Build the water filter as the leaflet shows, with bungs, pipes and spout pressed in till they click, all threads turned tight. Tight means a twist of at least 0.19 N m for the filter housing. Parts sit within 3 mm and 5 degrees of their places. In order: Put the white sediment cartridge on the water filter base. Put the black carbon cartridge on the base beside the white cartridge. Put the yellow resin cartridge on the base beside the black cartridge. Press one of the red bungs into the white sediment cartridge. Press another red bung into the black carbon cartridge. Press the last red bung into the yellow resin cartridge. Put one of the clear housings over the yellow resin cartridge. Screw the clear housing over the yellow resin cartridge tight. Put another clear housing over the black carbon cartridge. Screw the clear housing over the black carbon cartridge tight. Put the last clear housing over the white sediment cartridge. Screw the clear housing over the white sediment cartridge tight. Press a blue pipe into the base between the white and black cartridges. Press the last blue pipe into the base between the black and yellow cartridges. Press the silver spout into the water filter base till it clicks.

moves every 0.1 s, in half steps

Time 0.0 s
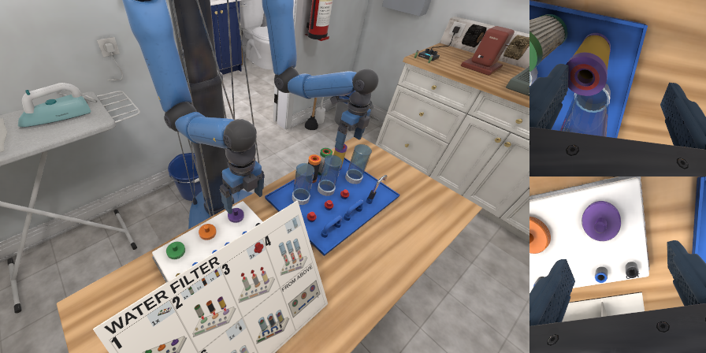C544 R490654388500600500578500562094e439620445 L580654460500600500578500562094e525619513

hold
R487500500 L501494494500504500500
R464502499498500499500 L504488484498512499500
R436504497 L505480473496520495500
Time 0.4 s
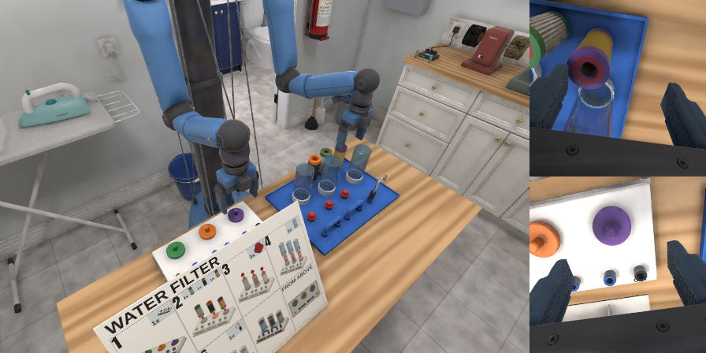C544 R484655388500600499578500562094e437620447 L581653458501600499582500557094e526619511

R413506493 L507472463493526492500
R399508493 L511468456491530491500
R392508493 L513466452493534492500
R394508494 L511466451495536493500
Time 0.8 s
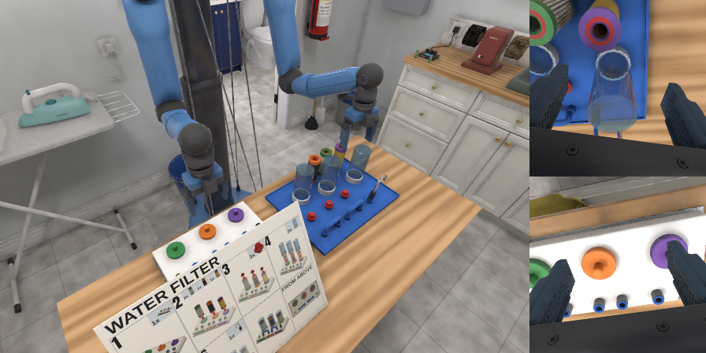C544 R461656386501600499578499562094e429621455 L583645448506600493593497535094e529618507

R398508494501500503500 L513464450495534493500
R414506494 L513464450495534493500
R438504496 L512466449497536494500
R463502496 L512464449498536492500
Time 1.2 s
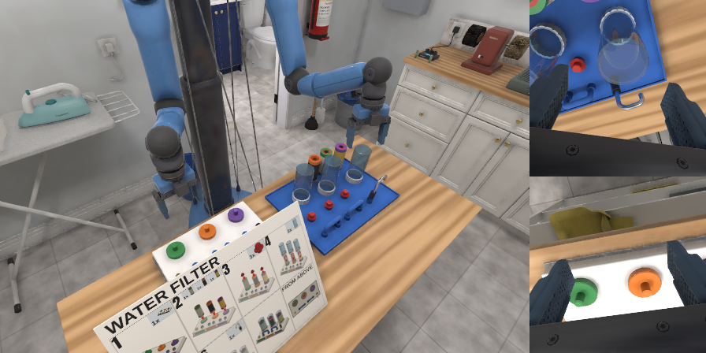C544 R445658385501600500578500562094e426621460 L586638436509599488599492509094e534615499

L513464450498534492500
L513464450498534492500
L512464449499534493500
L512464449501536494500
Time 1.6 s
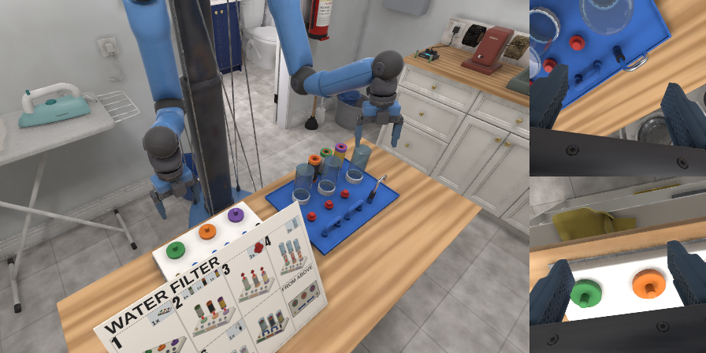C544 R444658385500600500578500562094e426621460 L589630425511598485597486482094e538610491

L512464449501536494500
L513462448501534494500
L513462448501534494500
L513464450503536495500
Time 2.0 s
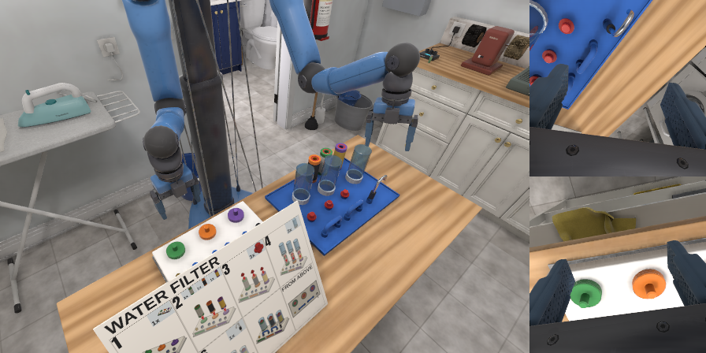C544 R444658385500600500578500562094e426621460 L592622413511598483588483456094e544603481

R499500502 L513464450505536496500
L512462449506536497500
L512464449506534497500
L513464450508534498500
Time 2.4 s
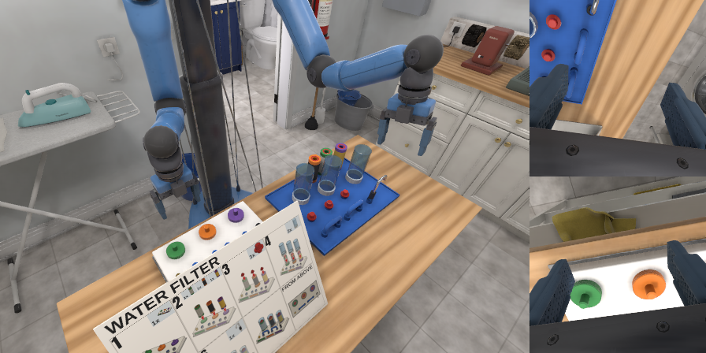C544 R444658385500600500578500562094e426621460 L595614402509599486572484433094e549593471

L513464452509534500500
L511464451507534499500
L512464449502534496500
L512462449501536494500
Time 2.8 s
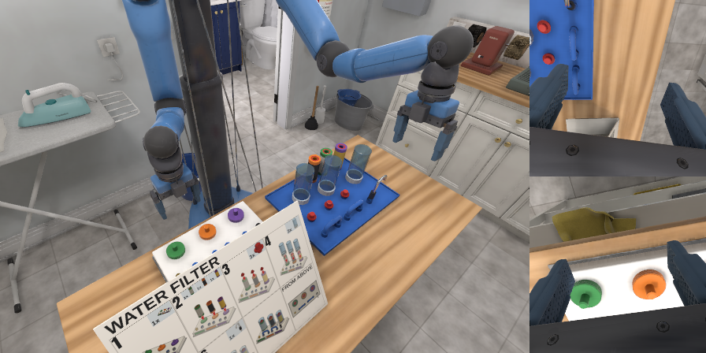C544 R444658385500600500578500562094e426621460 L598606391507599488551487415094e553579461

L511462451499536493500
L512462449498534495500
L513464450499534493500
L513464452499534493500
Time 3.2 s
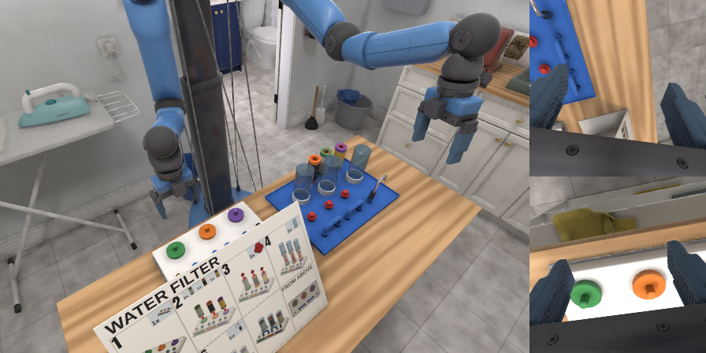C544 R444658385500600500578500562094e426621460 L600598380508599487525485404094e555565453

L512466454499534493500
L510470460498528495500
L506478472499520497500
L504488484499510497500
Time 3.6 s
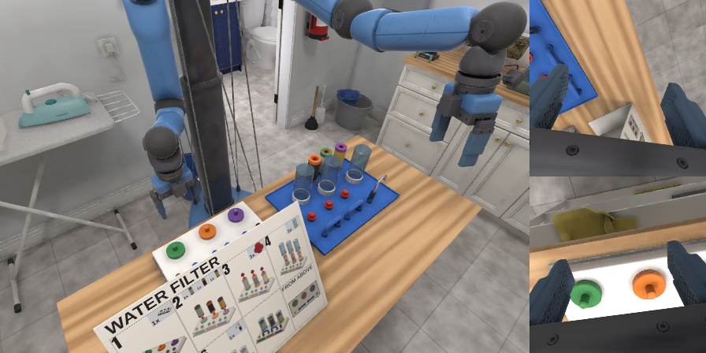C544 R444658385500600500578500562094e426621460 L602592372509598485506484401094e557549449

hold
L500498500
L500498500500500500500
hold
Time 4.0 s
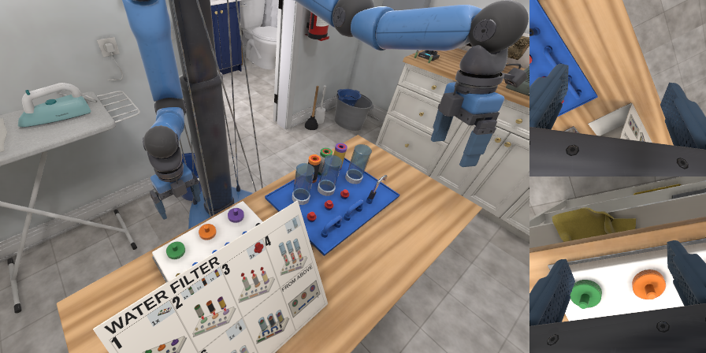C544 R444658385500600500578500562094e426621460 L602592371509598485505484401094e557547448

hold
hold
B500497499
B499489495
R498500499 B498479490
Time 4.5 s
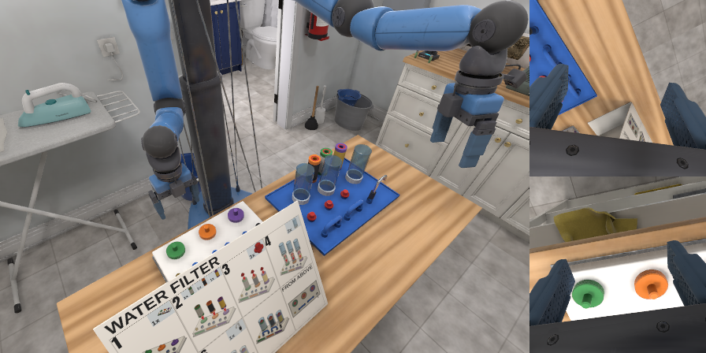C544 R442658385500600500579501562094e424621459 L601592370509598484505484401094e555547446

B496469485
B495461481
B495455479
B494451477
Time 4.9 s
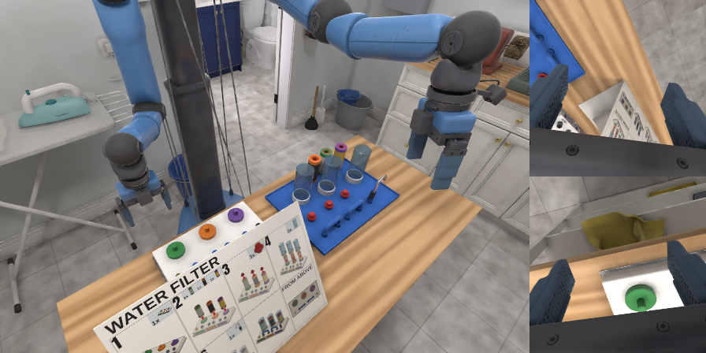C544 R421658377500600500582500557094e408621453 L578592353508598484499484401094e537547433

B494449476
B494451476
B494454478
B495459480
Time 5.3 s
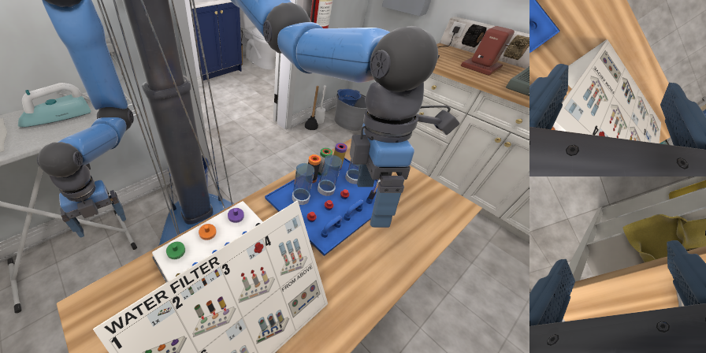C544 R392658368500600500586500551094e385621445 L547592333507598484492484402094e512547415

B496466483
B497475487
B498484492
hold
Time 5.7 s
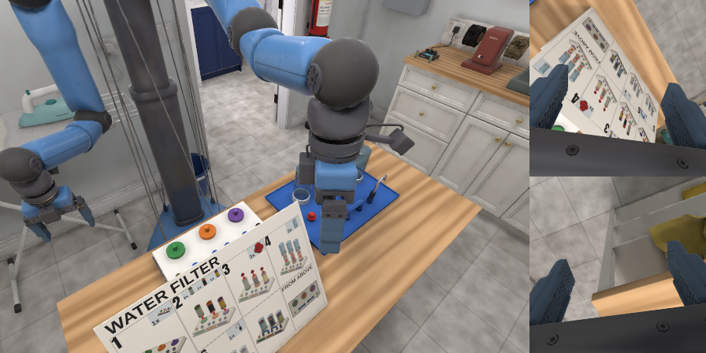C544 R375658364500600500588500547094e372621441 L528592323507598484488485402094e498547407

hold
L511502506
hold
hold
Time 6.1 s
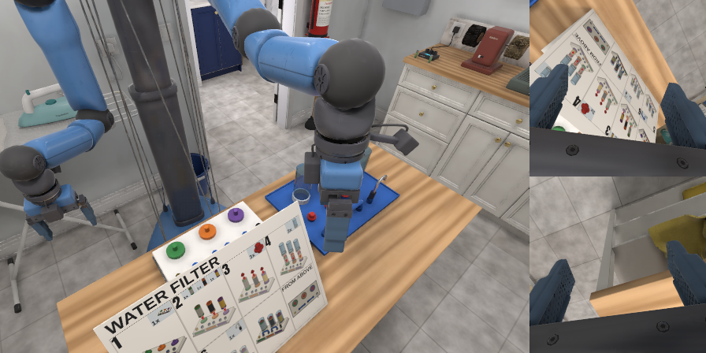C544 R377658365500600500588501547094e372621442 L531592324506598483488484402094e498547407

hold
L487498494499508497500 B500500500
L487498489499516497500
L484500486497524495500
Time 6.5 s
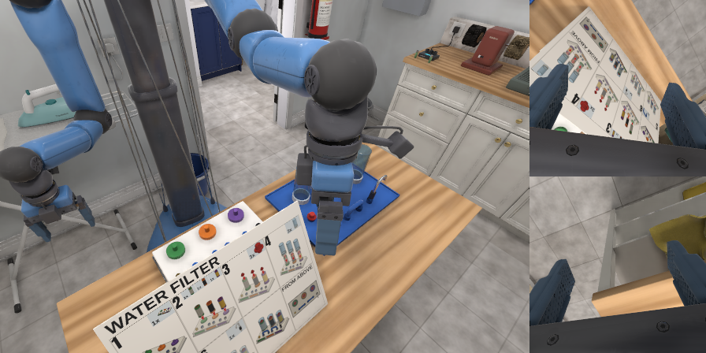C544 R376658365500600500588500547094e372621442 L528592322506598483482484403094e498547407

L479498480496530492500
L470502477496534492500
L467496474494534492500
L466498476495534490500
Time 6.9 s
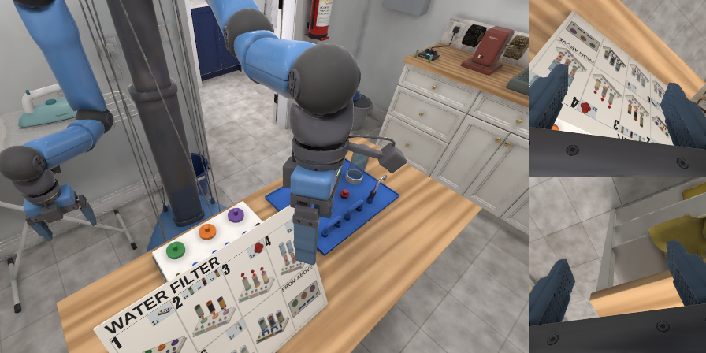C544 R376658365500600500588500547094e372621442 L522592317507597478458483411094e494547406

L470498477497532491500
L480500483497524495500
L489498490497516497500
L495500496499508497500
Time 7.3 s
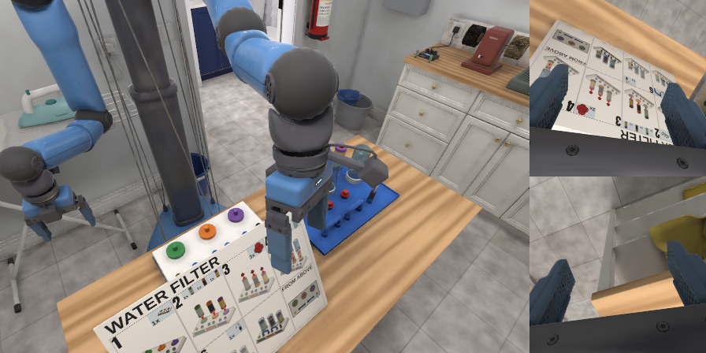C544 R376658365500600500588500547094e372621442 L517592313508596474440483421094e491547405

hold
hold
hold
R500498500 L500498500
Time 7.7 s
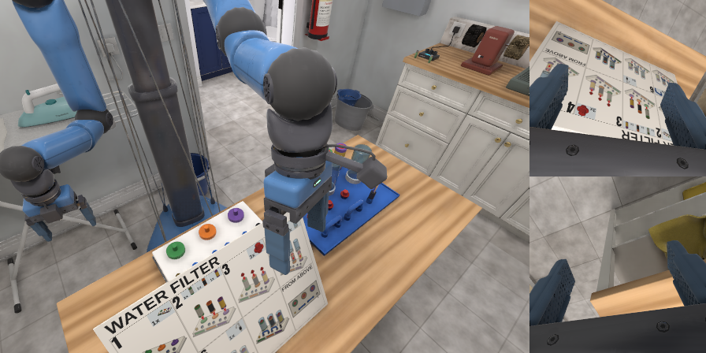C544 R376658365500600500588500547094e372621442 L517592313508596474440484422094e491547405

R500488500e500490500 L500488500e500492500
R500472500e500472500 L499472502e500476500
R499462502e500460500 L499460502e500462500
R499460502e500458500 L499458502e500460500
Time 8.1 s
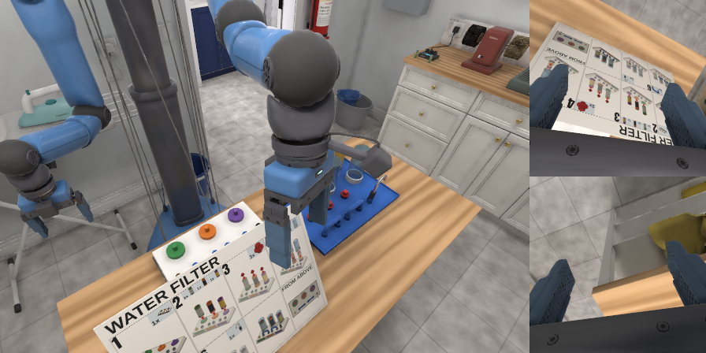C544 R376652365500600500588500547094e372616441 L517586313508596474440484422094e491542405

R499466502e499464502 L499466502e500466500
R500482500e500480500 L500482500e500482500
Re500494500
hold
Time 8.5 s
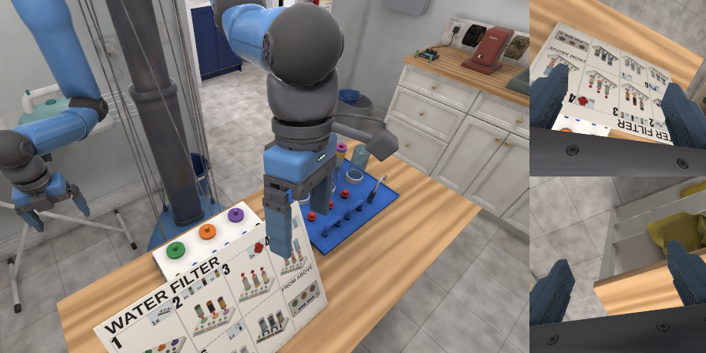C544 R376648365500600500588500547094e372611442 L517582313508596474440484422094e491537405

hold
hold
L506506521499496502500
L513514544501490503464
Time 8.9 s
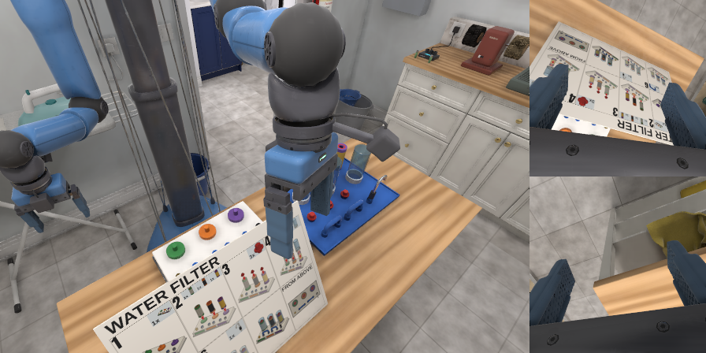C544 R376648365500600500588500547094e372611442 L517582314508596474441483421094e491540406

L521526568503486505500
L528532585503482505500
L531538595504480506500
L530540599506480508500
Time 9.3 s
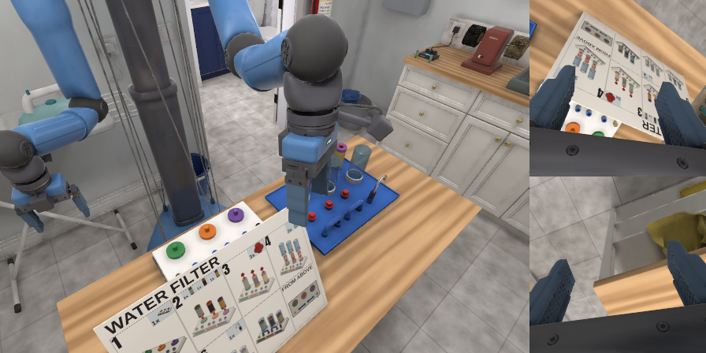C544 R376648365500600500588500547094e372611442 L523589332507597477452483414074e494563415

L530538599504480508500
L530538599503478505500
L529538596497478501500
L529538594490480499500
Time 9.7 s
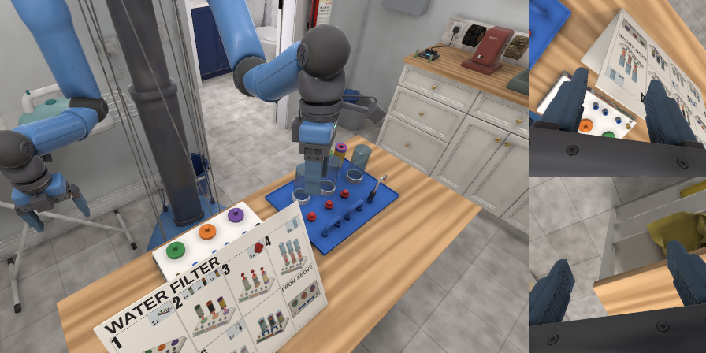C544 R376648365500600500588500547094e372611442 L530597354507597478467481407058e496581429

L531538595488480498500
L531538597492480499500
L531538597496480501500
L531538597497480501500
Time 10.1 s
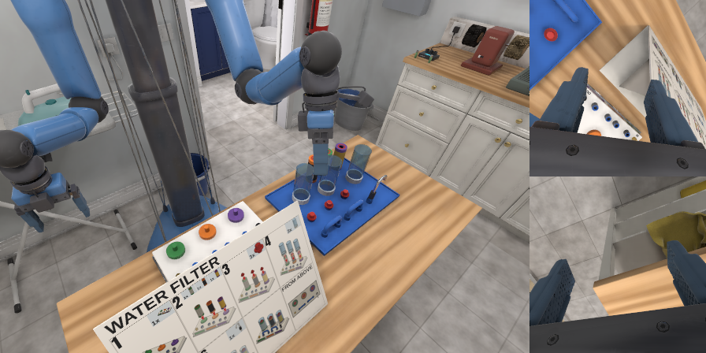C544 R376648365500600500588500547094e372611442 L536606375512595472482474405058e494595447

L531538597499478502500
L531538597501478503500
L531536597503480503500
L529536596503480503500
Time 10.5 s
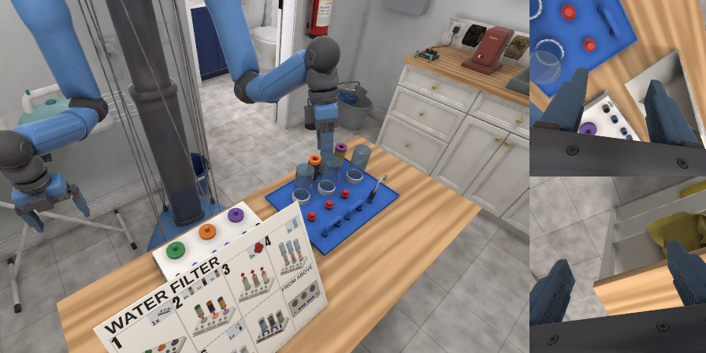C544 R376648365500600500588500547094e372611442 L543614397515595474498474403058e492603462

L531538597505478504500
L531538597507478504500
L531538597509478505500
L531538597509478505500
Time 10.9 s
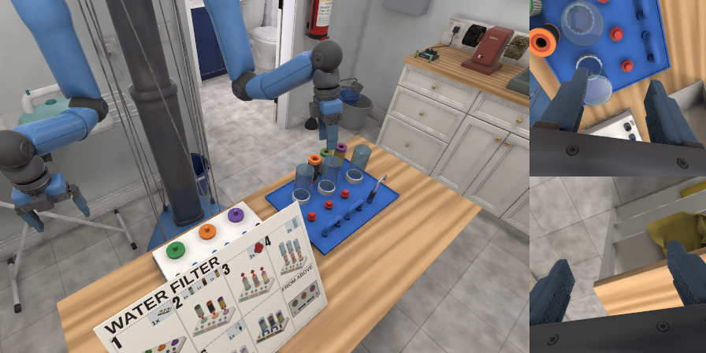C544 R376648365500600500588500547094e372611442 L550623419515597481515478404058e488607473

L530538599509478505500
L531540597510478508500
L530546592513478511500
L527556583514478515500
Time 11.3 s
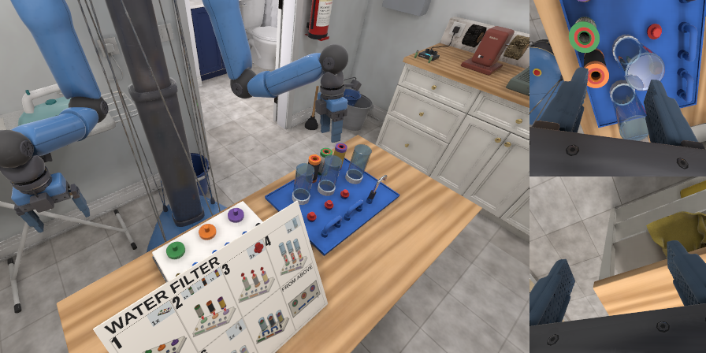C544 R376648365500600500588500547094e372611442 L557632440511599490533487406058e487608480

L519568557513480517500
L511576531511482516500
L502566513509486510500
L499546504506490502500
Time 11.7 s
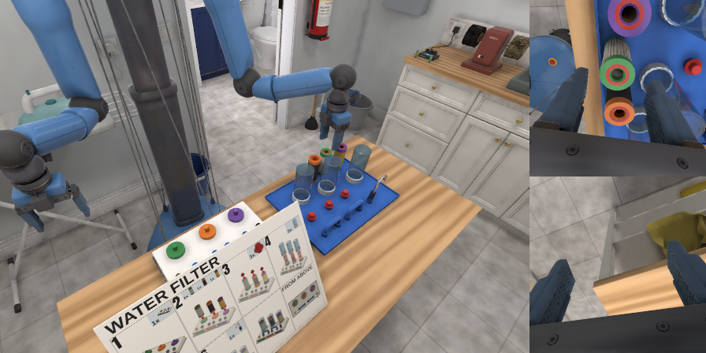C544 R376648365500600500588500547094e372611442 L560648449500600499546499411058e489608481

L498522499
hold
hold
hold
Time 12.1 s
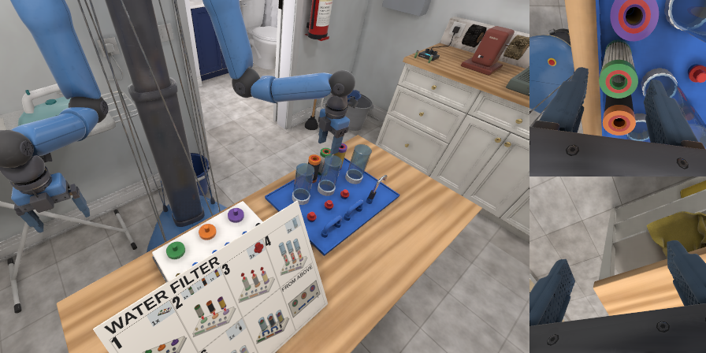C544 R376648365500600500588500547094e372611442 L560651449501600500548500412058e488608481

L499512497
L497526495499500502500
L497534497
L499536497
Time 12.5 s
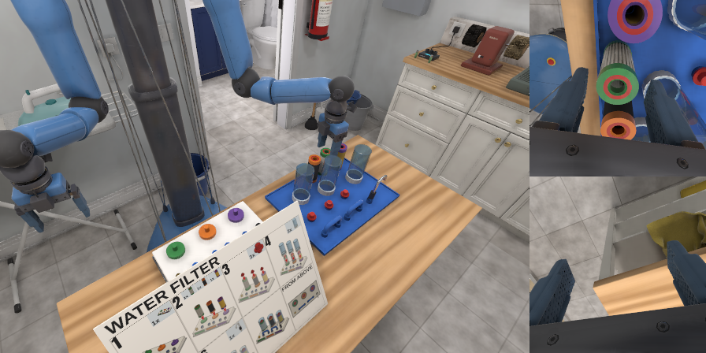C544 R376648365500600500588500547094e372611442 L559656448500600500548500412058e488608481

L498530499
L499522502500500500476
L500512500
L500506500
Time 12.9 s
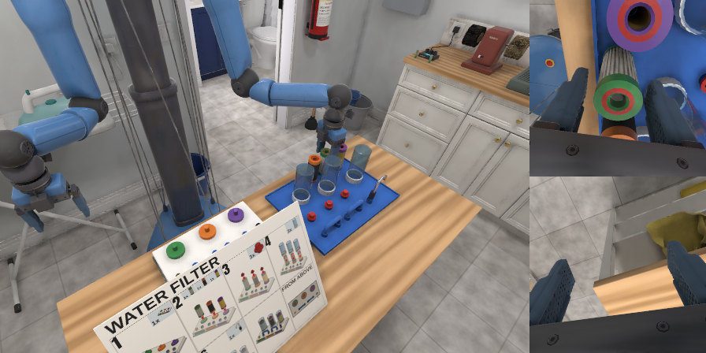C544 R376648365500600500588500547094e372611442 L559661448499600500548500412052e487609482

hold
hold
hold
hold
L500478500
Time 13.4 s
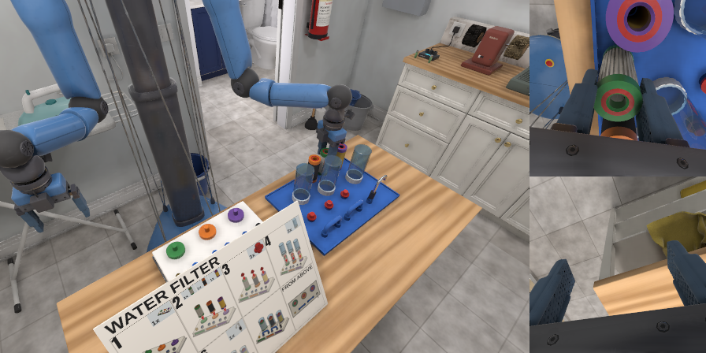C544 R376648365500600500588500547094e372611442 L559661448500600500548500412040e487609482

L500452500498500499500
L497426501497500497500
L493408502496500492500
L484398503493500483500
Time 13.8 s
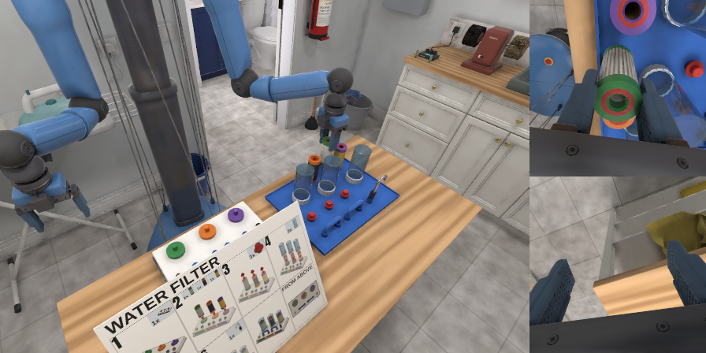C544 R376648365500600500588500547094e372611442 L559646448503600498548497412040e487609482

L473402504489500477500
L450426492488500479500
L426454475490500486500
L412482460491500495500
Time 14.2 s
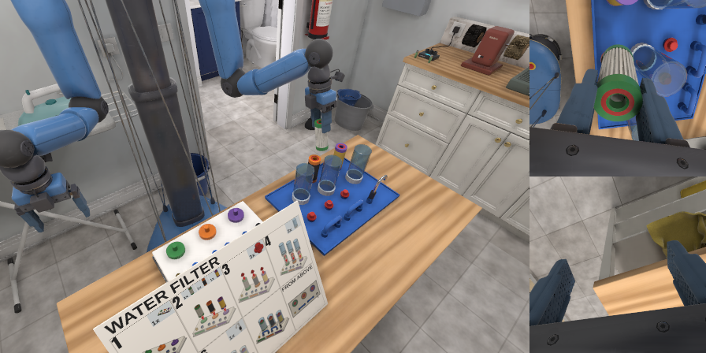C544 R376648365500600500588500547094e372611442 L548629446518598490546482413040e476611486

L407504450494502504500
L404514447497502508500
L404516447497500509500
L404516447497500509500
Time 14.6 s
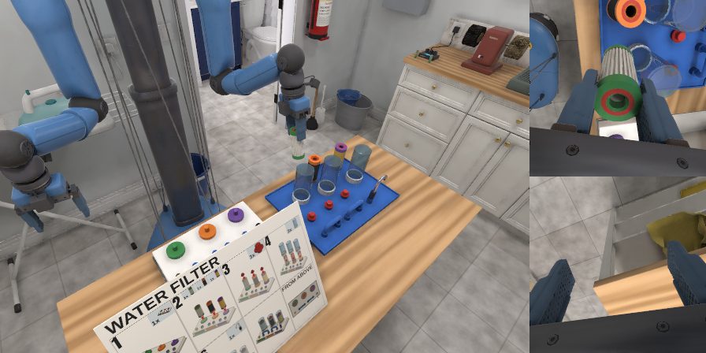C544 R376648365500600500588500547094e372611442 L527631435515598487547481413040e467611491

L402516446499502510500
L402516446499502510500
L402516446499500510500
L405514443501500511500
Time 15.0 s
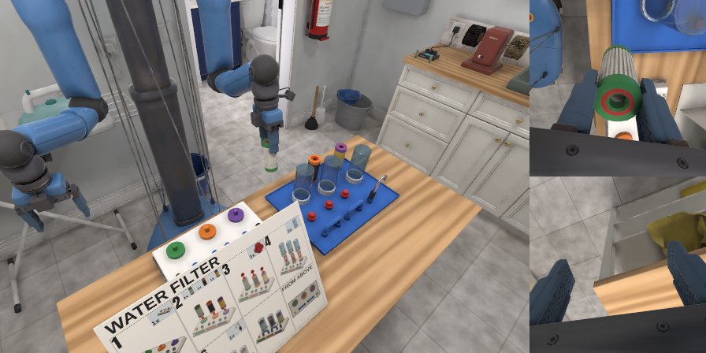C544 R376648365500600500588500547094e372611442 L508634425509599486547483413040e465611494

L409514438501500509500
L416514430502500507500
L420514424504502508500
L424514419504502506500
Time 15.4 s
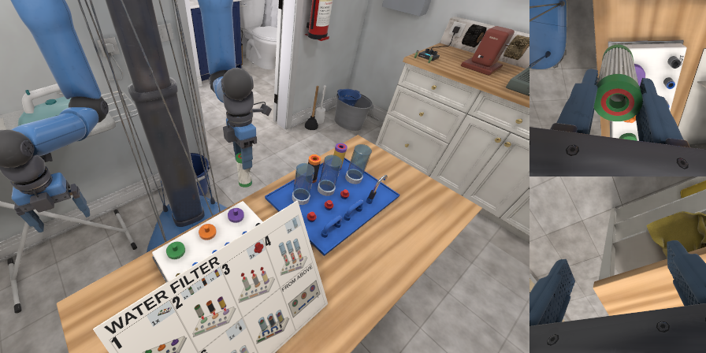C544 R376648365500600500588500547094e372611442 L487637408503599488547488413040e468611486

L429514417506500506500
L431514416509500505500
L431512416509500503500
L431512416510500501500
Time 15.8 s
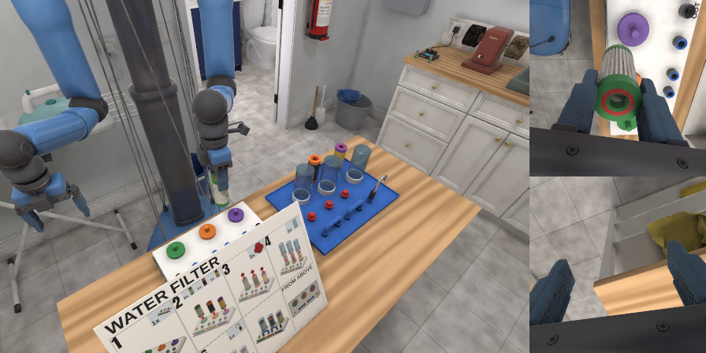C544 R376648365500600500588500547094e372611442 L471640390500600495548495412040e468608468

L431512418510500501500
L428512419
L428512421
L429512423
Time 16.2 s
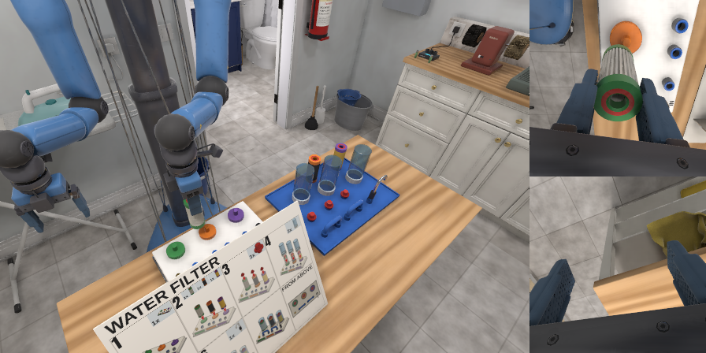C544 R376648365500600500588500547094e372611442 L458643374500600500548500412040e463601450

L433510429
L449508445
L467506461
L481502481
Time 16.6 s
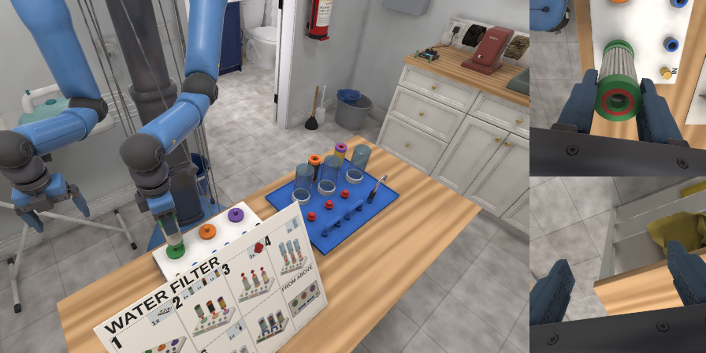C544 R376648365500600500588500547094e372611442 L444645360500600500548500412040e458594438

hold
hold
L502500501
hold
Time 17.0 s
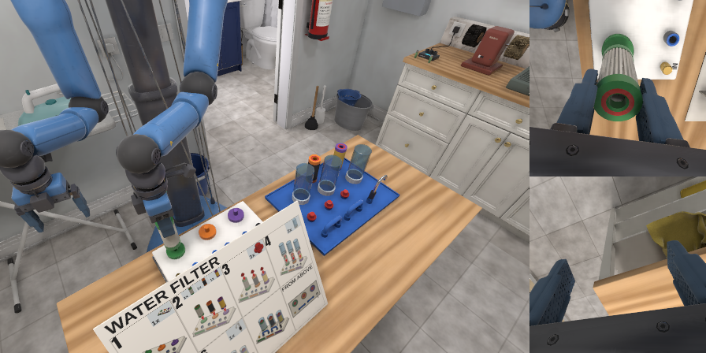C544 R376648365500600500588500547094e372611442 L443645359500600499548500412040e457593438

L502504501
L504508501
L504514501501500503500
L502520501
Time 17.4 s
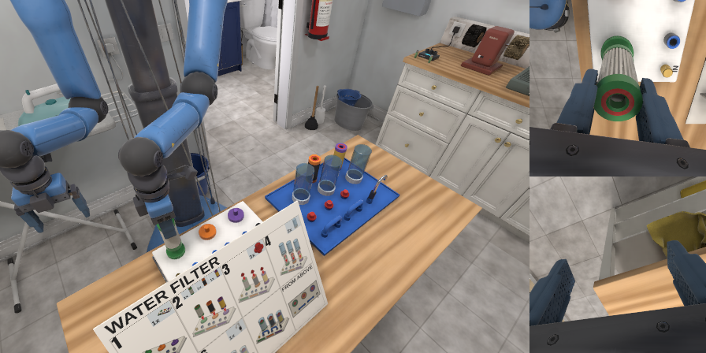C544 R376648365500600500588500547094e372611442 L444647359499600500548500412040e458594438

L499522502500500500500
L499522502
L500518500
L500512500
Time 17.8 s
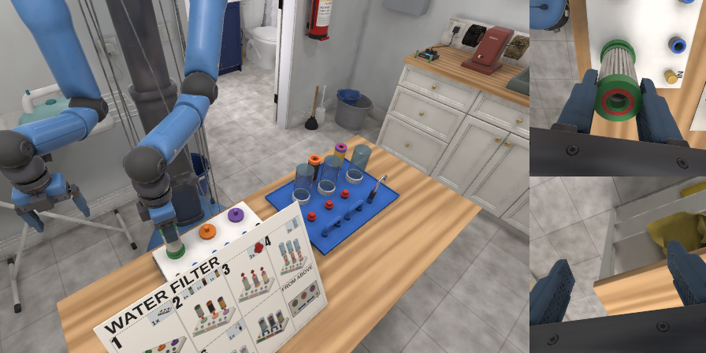C544 R376648365500600500588500547094e372611442 L444652359499600500548501412040e458594438

hold
L500502500
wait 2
L500502500500500500516
L500500500
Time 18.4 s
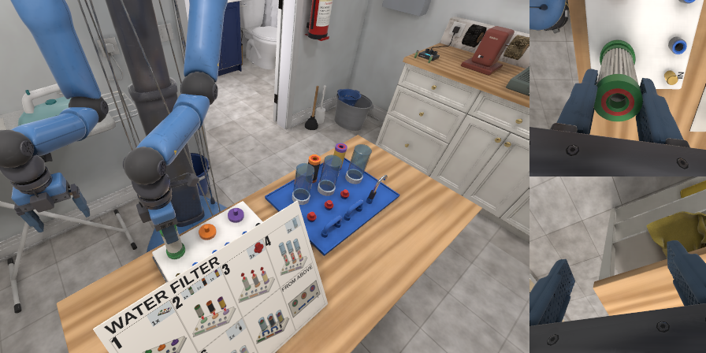C544 R376648365500600500588500547094e372611442 L444652359499600500548500412040e458593438

hold
hold
hold
hold
hold
